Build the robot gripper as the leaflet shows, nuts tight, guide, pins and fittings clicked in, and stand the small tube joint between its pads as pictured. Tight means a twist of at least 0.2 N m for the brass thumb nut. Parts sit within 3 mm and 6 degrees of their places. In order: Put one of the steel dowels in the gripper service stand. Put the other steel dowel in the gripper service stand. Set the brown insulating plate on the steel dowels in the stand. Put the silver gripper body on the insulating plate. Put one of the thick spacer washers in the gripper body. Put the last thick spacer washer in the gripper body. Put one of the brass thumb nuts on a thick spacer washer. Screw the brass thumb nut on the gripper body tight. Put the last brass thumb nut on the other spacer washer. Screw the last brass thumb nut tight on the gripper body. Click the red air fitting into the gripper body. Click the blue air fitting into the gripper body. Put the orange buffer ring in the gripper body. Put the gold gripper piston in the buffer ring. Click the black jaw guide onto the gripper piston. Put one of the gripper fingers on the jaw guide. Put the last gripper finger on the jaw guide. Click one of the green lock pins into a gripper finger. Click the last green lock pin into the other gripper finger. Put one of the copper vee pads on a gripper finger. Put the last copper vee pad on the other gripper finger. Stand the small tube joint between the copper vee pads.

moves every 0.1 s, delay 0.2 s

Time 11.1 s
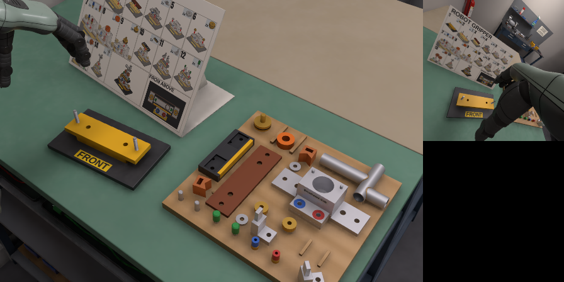C548 R415642428500600500582500557115t519487648i527625649m505626650r484626645e410630336

hold
R506499498500499500500
R515498494500498500500
R527500490500496500500
R539504485500493500500
R546508483500492500500
R547510482500493500500
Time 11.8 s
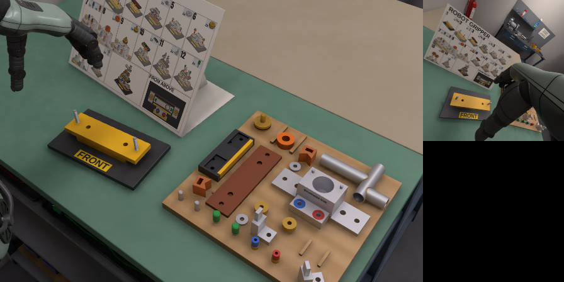C548 R423642425500600500579500561115t519487648i527625649m505626650r484626645e414633334

R547510482500493500500
R547510483500492500500
R547510483500492500500
R547510482500493500500
R547510482500493500500
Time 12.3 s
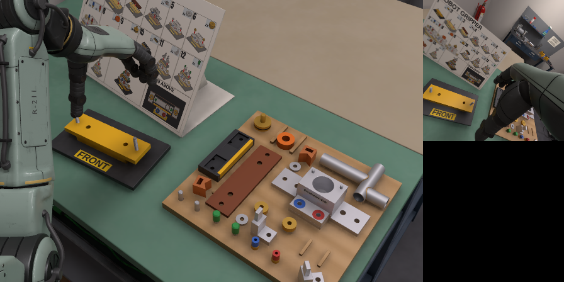C548 R449647415500600501569500573115t519487648i527625649m505626650r484626645e429644324

R547510482500492500500
R547510482500492500500
R546510483500493499500
R547511483500493499500
R546512483500493500500
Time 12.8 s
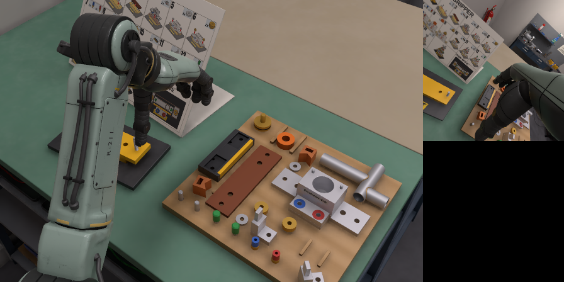C548 R475653405500600501557500582115t519487648i527625649m505626650r484626645e443650314

R539512485500494500500
R528512489500495500500
R516509494
R506504497
hold
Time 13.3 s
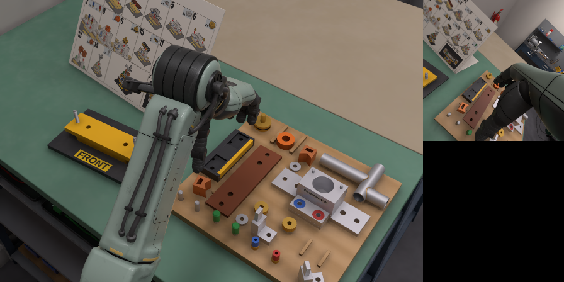C548 R495659397500600500547500588115t519487648i527625649m505626650r484626645e453653307

hold
hold
R501500500
B500500501
R501500499 B501500503
R501500498 B502500505
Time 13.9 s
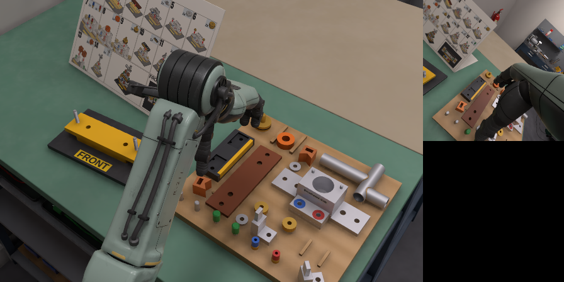C548 R496660396500600500547500588115t519487648i527625649m505626650r484626645e453653306

R501500497500501500500 B502500507
R502500496 B502500508
R504500495500501500500 B503500510
R506500494500502500500 B503500511
R507500493 B503500512
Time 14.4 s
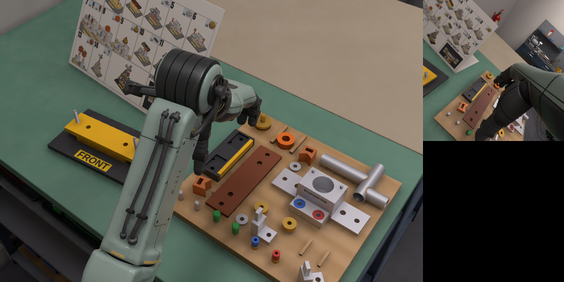C548 R494660397500600501546500589115t519487648i527625649m505626650r484626645e453653306

R508500491500502500500 B504500513
R509500490500503500500 B505500515
R510500490499503500500 B505500516
R511500489499503500500 B505500517
R513500488500503500500 B505500518
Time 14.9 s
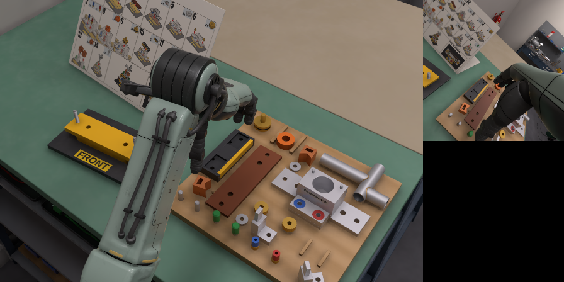C548 R493660398500600501545499589115t519487648i527625649m505626650r484626645e453654307

R513500487500503500500 B505500519
R514499486500503500500 B506500520
R515500485500504500500 B506500521
R516501485500504500500 B506500522
R517500485499504499500 B507500522
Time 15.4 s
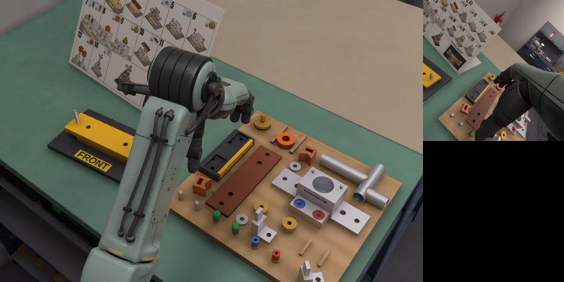C548 R492660398500600501544500590115t519487648i527625649m505626650r484626645e453655308

R517499484499505499500 B507500523
R518500484500505500500 B507500523
R518500483500504500500 B507500524
R518500482500504500500 B507500524
R519501482500505500500 B507500525
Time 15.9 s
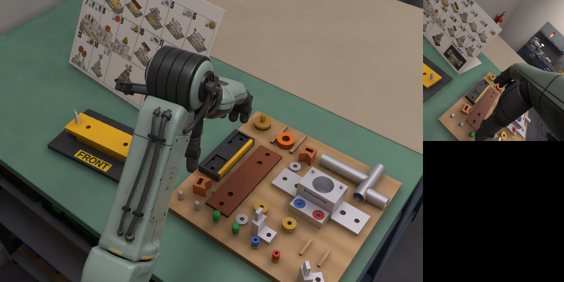C548 R491660399500600501544499590115t519487648i527625649m505626650r484626645e453657309

R520500483499505500500 B507500524
R520500483499505500500 B507500524
R520500482500505500500 B507500524
R519500482500505500500 B507500525
R519500482499505499500 B507500524
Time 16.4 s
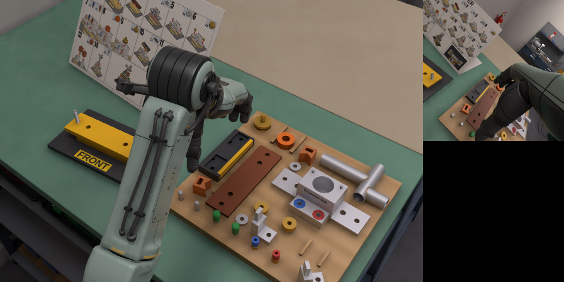C548 R491660399500600500544500590115t519487648i527625649m505626650r484626645e453658311

R520500483499505499500 B507500523
R520500483500505500500 B507500523
R519500483500505500500 B507500523
R518500483500505500500 B507500522
R518500484500504500500 B506500521
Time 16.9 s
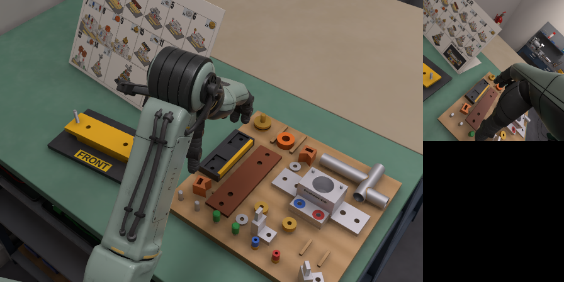C548 R492660398500600501544499590115t519487648i527625649m505626650r484626645e453659312

R518500485499504500500 B506500520
R518500485499504500500 B506500519
R517500486500504499500 B505500518
R515500487500504499500 B505500517
R514500487500504500500 B505500515
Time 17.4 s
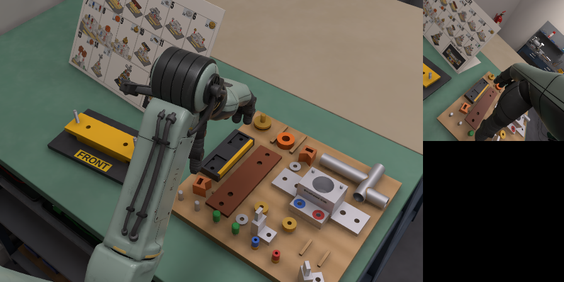C548 R493660398500600500545500590115t519487648i527625649m505626650r484626645e453660313

R514500488500504500500 B504500514
R514500489499503500500 B503500513
R512499490499503500500 B504500512
R510499491500503500500 B504500511
R510500492500503500500 B503500509
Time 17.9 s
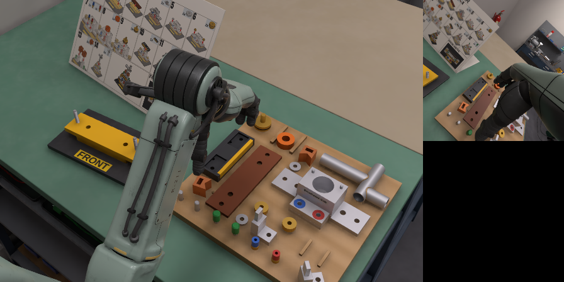C548 R494660397500600500546500589115t519487648i527625649m505626650r484626645e453661313

R509500493 B502500507
R508500494500502499500 B501500506
R507500495 B501500505
R505500496500501500500 B501500503
R504500497
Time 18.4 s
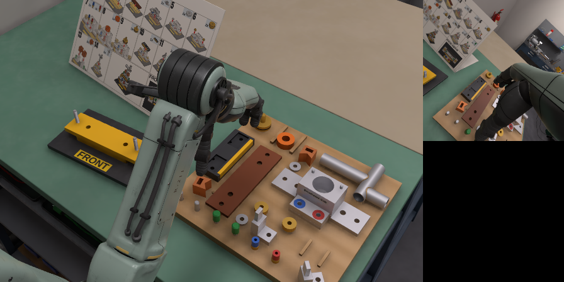C548 R496660396500600500547500588115t519487648i527625649m505626650r484626645e453661314

R503500498500501500500
R503500498
hold
hold
hold
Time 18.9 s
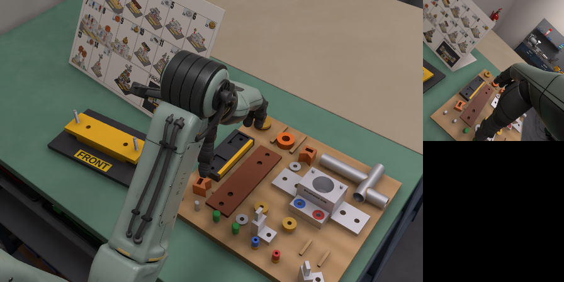C548 R497660395500600501548499588115t519487648i527625649m505626650r484626645e453661314

hold
R500501500e498498498
Re497494494
Re495490492
Re494488490
Re494487490
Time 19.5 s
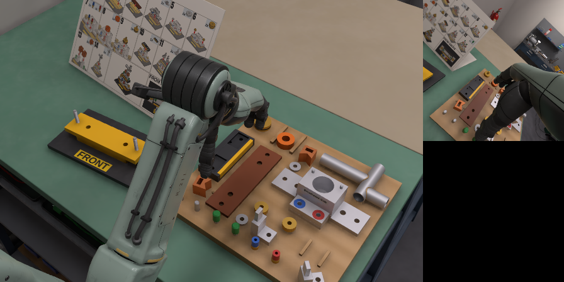C548 R498660395500600500548500588115t519487648i527625649m505626650r484626645e452660313

R500500500e495488491
Re496491494
R500499500
hold
hold
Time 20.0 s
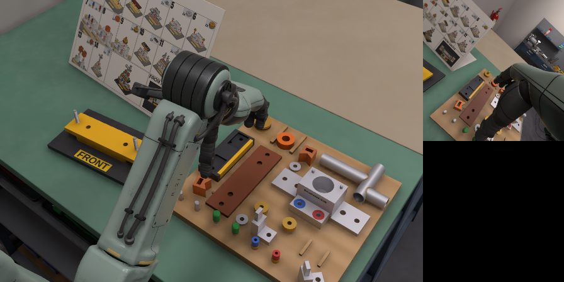C548 R498660395500600500548500588115t519487648i527625649m505626650r484626645e450654308

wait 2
Ri499500500m500494500r500499500
Ri497500500m500466495r500479501
Ri494500500m501437471r500444487
Ri494500499m502441450r502428452
Rm503467450r503451441
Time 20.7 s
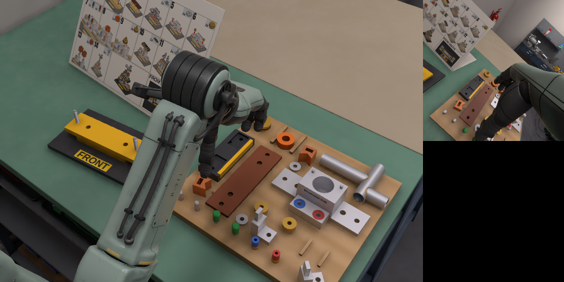C548 R498660395500600501548499588107t519487648i525625649m505601647r484611646e449654308

Rm502490470r502482456
hold
Rr501499492
Rt500501500i499500500r500500495
R499501500t500504501i499497500
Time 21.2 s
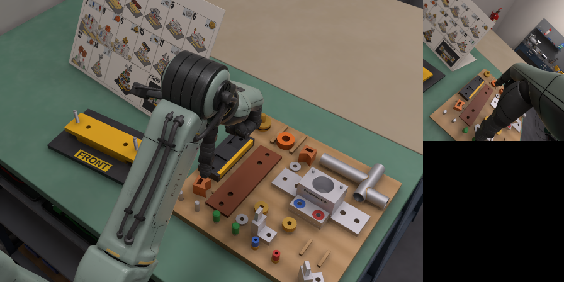C548 R498660395500600501548499588080t520487648i520620650m508553590r486548584e449654308

R497502500499499499500t500508501i500494500
R496503500499498498500t500510501i500491500
R495504501499497498500t500511500i500490499
R494506501499497498500t500510500i500490500
R494507501499497498500t500510500i500490500
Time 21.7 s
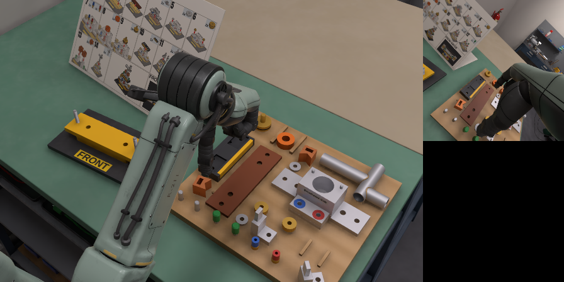C548 R497661395502600499546499589065t520497649i520611650m508552590r486548580e449654308

R493508501499497498500t500510500i500490500
R492509501499497497500t500511500i500490500
R492510501499497497500t500511500i500490500
R492511500499496497500t500510500i500489500
R492511501499496497500t500510500i501489500
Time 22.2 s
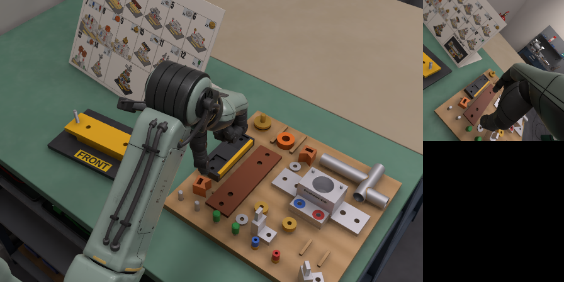C548 R493665396507600497541499591041t520514649i520594650m508552590r486548580e446655305

R491511501499497497500t500510500i501490500
R492511501499497497500t500510500i500495500
R491511501499496497500t500502500
R492511501499496497500t500506498i501490498m500500498r500501499
R492512500499496497500t500501500i500499500m499500500r500501500
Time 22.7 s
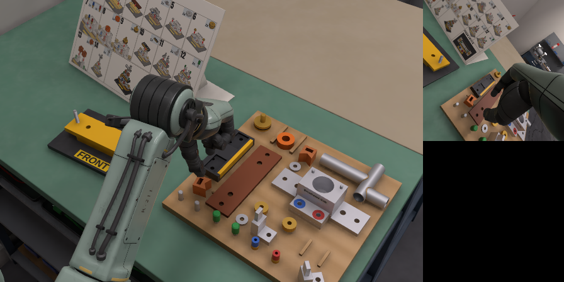C548 R489671396513599496534500594018t520529649i520581650m508552590r486548580e443656302

R492512501499496497500t500503500i500501500
R492512501499496497500t500500501i500502501m500500501r500500501
R491512501499497496500t501512497i502488497m500500498r500500498
R491512500499497496500t500501500i500501500m500500499r500499500
R492512500499496497500t500499501
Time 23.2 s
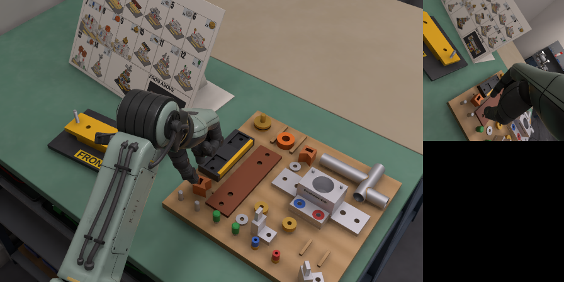C548 R484678397519598495527500596014t520532649i521577650m508552590r486549580e440656298

R492512501500496497500m500500501r500500501
R492512501500496497500
R492511501500496497500
R493511500499497497500i499500500
R494510500499498498500
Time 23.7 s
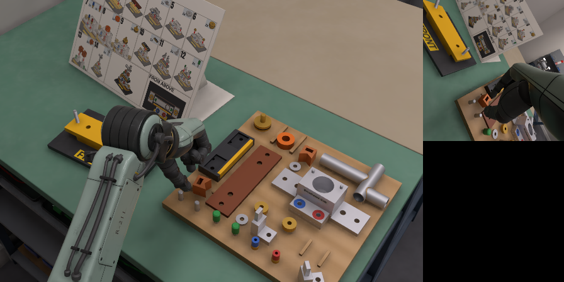C548 R480684397526596495520500598013t520533649i521579650m508553589r486548580e438657294

R495508501500498499500
R497507500500498499500
R497507500500499499500
R498505500500499499500
R499503500
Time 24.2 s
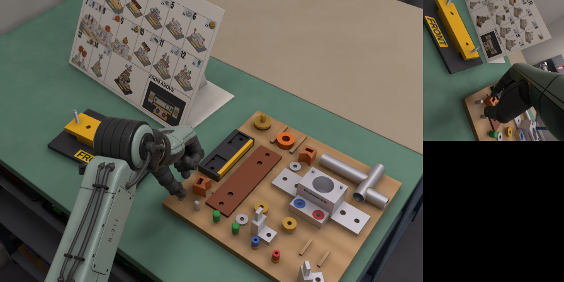C548 R478689398530595495516500599014t520533649i520579650m508553589r486549580e437657291

hold
hold
hold
R497507499
R494513499501500500500
R496516500
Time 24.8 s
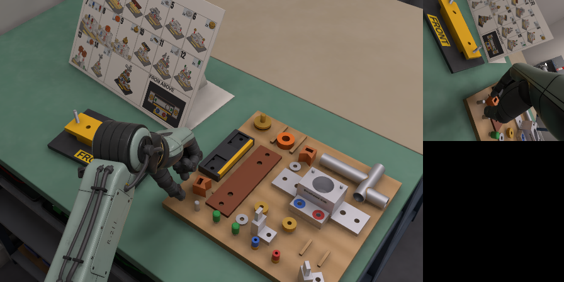C548 R477690398530595495516500599014t520533649i520579650m508553589r486549580e436657290

R499514500
R500508500
R500503500
hold
Rt500503499i500499500
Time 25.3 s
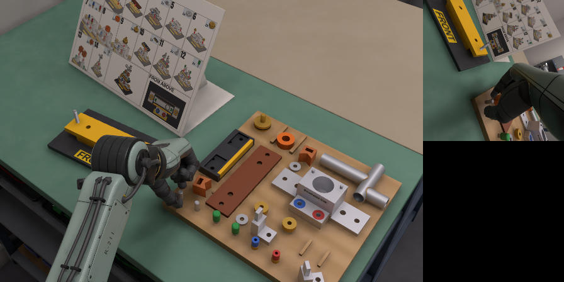C548 R476697398530595496516499599013t520533649i520579650m508553589r486549580e436657288

Rt500507499i501496500
Rt500506500
Ri500496500
Rt500503500i500496500
Rt499504500i500496500
Rt499505500i500496500
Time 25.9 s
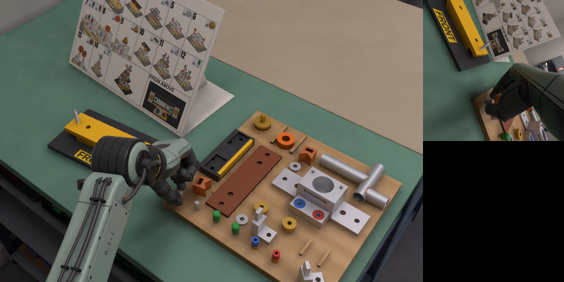C548 R476697397530595496516499599005t520539649i521575650m508552589r486549580e436657288

Rt500504500i501496500
Rt500505500i500495500
Rt500502499i500498499
Rt501506498i501495498m500500498r500500498
Rt501509497i501492497m500500496r500500496
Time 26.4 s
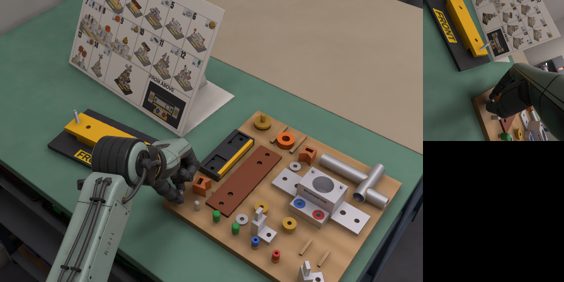C548 R476697397530595496516499599000t519544649i522570651m508552589r486549580e436657288

hold
Rm500500496r500500496
Rm500500496r500500497
Rm500500496r500500497
Rm500500496r500501497
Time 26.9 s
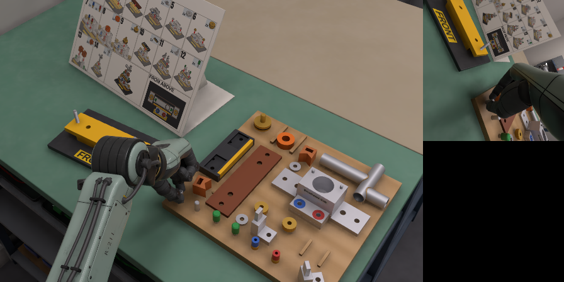C548 R476697397530595496516499599000t519545649i522569650m508553585r486549575e436657288

hold
R500497500m500500496r500501497
R500495500
R500492500m500501497r500501497
R500490500
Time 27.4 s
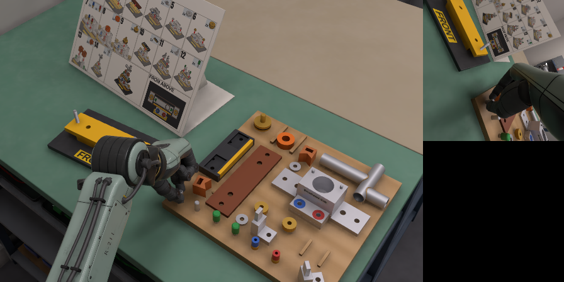C548 R476697397530595496516499599000t519545649i522569650m508553579r486550571e436657288

R499484502
R495479504
R485476513
R474476522
R467478529
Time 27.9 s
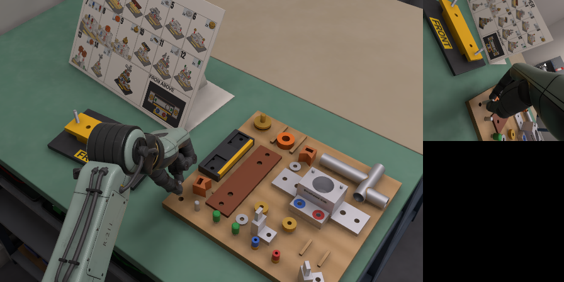C548 R475689398530595496516499599000t519545649i522569650m508554577r486551568e436657290

R463482531500500500500
R461485532
R461487533501500500500
R461491533
R460497533
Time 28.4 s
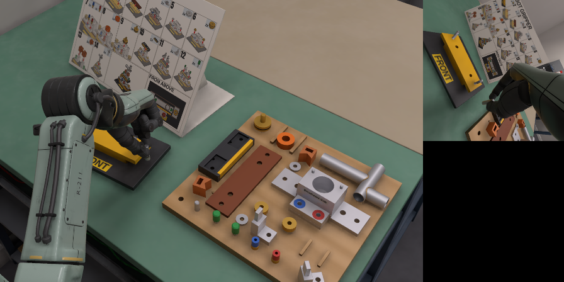C548 R457678414531595496516499599000t519545649i522569650m508554577r486551568e436655306

R460502534
R460505534501500500500
R461508533
R464512530502499501500
R474516522
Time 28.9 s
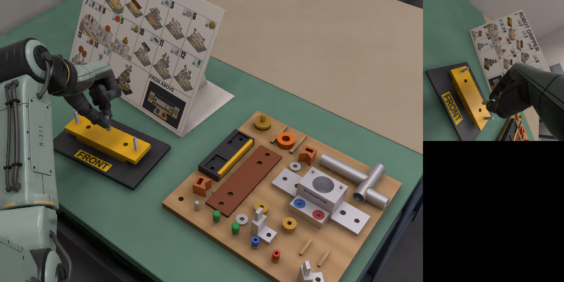C548 R435677432531595496516498599000t519545649i522569650m508554577r486551568e430650324

R485518513
R494512505
hold
R501501499
hold
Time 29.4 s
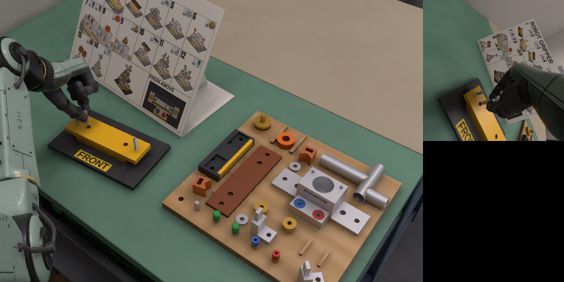C548 R423685443531595498516497599000t519545649i522569650m508554576r486551568e425646332

hold
R500503499
R500505499
R500505499
R500504500
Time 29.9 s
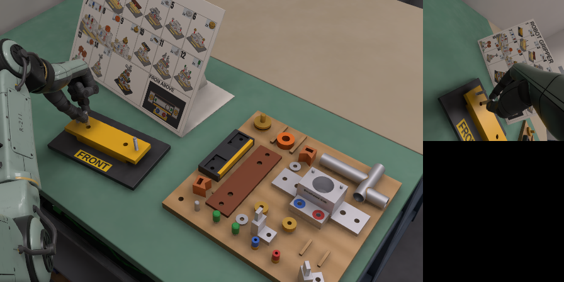C548 R423686443531595498516497599000t519545649i522569650m508554576r486551568e425646331

R500504500
R500503500
R500502500
hold
hold
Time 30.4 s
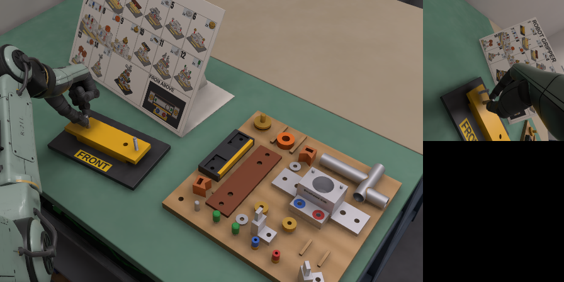C548 R423688443531595498516497599000t519545649i522569650m508554576r486551568e425647331

R500502500
R500505500
R500505500
R500503500t501506498i501494498r500501500
Rt500502499i500498499
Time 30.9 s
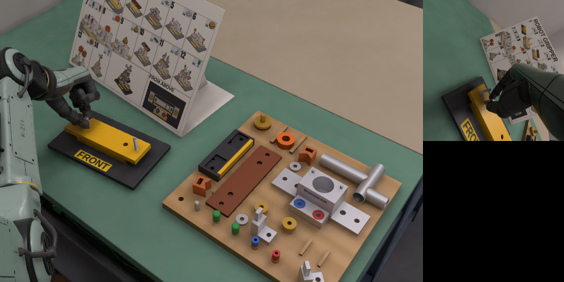C548 R423690443531595498516497599000t519545649i522569650m508554576r486551568e425647330

R500501499t500499500i500501500r500499500
Rr500499500
Rt500499500i500501500
Rt500499500i500501500
Rt500497500i499503500
Rt500494500i499506500m500499503r500499503
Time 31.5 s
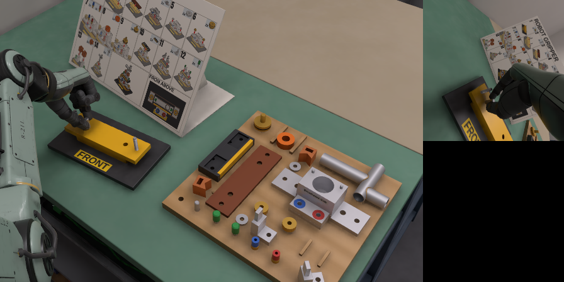C548 R423690443531595498516497599000t519543649i522571650m508554576r486550568e425647330

Ri499505500m500498505r500499506
Rt501496500i500502500m500497506r500498509
Rm500500507r500499507
Rr500500505
Rm500502504r500500503
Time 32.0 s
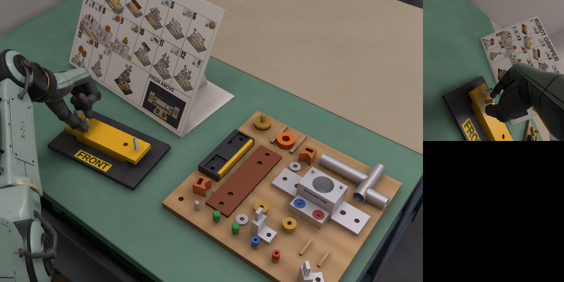C548 R423690443531595498516497599008t519537649i521576650m508551582r486548576e425647330

Rm500500503
Rm500500503
R500498500t500498500i499502500
R500489500t500497500i499503500
R502479499
R509475493500498500500
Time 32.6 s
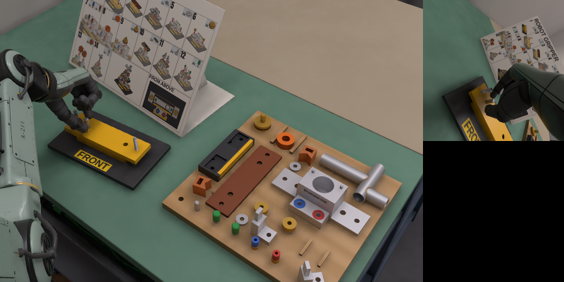C548 R423690443531595498516497599009t520536649i521576650m508552589r486548579e425647330

R518478485500495500500
R529483476499491499500
R538488470499489499500
R542492466499488500500
R543495465499487500500
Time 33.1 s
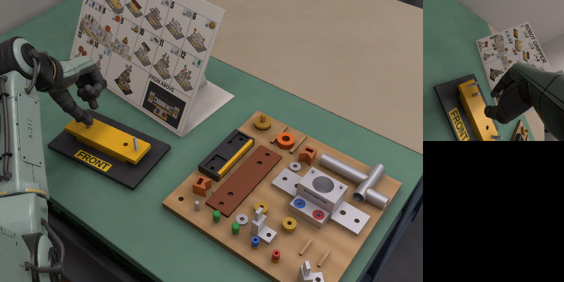C548 R430679437531595501508497600013t519534649i520578650m508553589r486548580e429650325

R543497466499487500500
R543500466498488500500
R543505466498488499500
R542510466499488499500
R542512467499488500500
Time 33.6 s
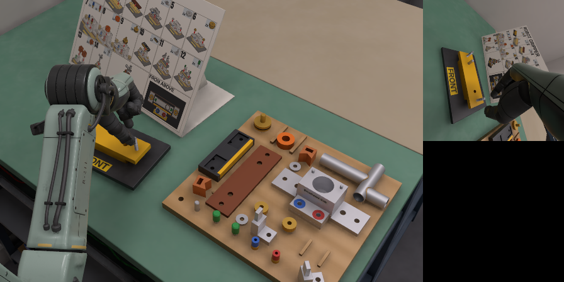C548 R453676418530595507484498599013t519534649i520578650m508553589r486548580e437655306

R542512467499488500500
R541514467499489499500
R539518469498489499500
R530521477498491499500
R520522485499495499500
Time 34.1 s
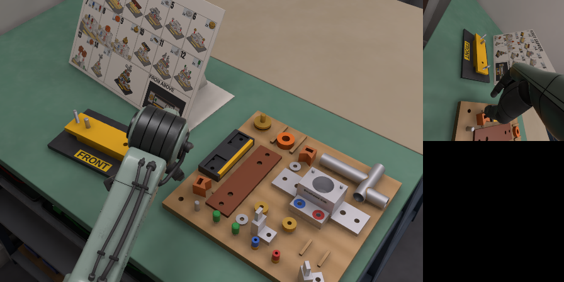C548 R476682399528595514461498592013t519534649i520578650m508553589r486548580e439657294

R510515493499498499500
R502505498
hold
hold
R497506497
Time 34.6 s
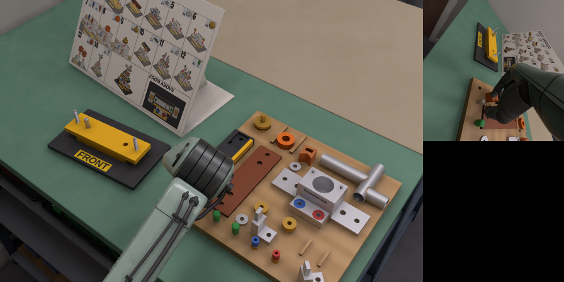C548 R485691392527595515452500588013t519534649i520578650m508553589r486548580e439657292

R495513495500500501500
R496516497
R499514499
R500509500
hold
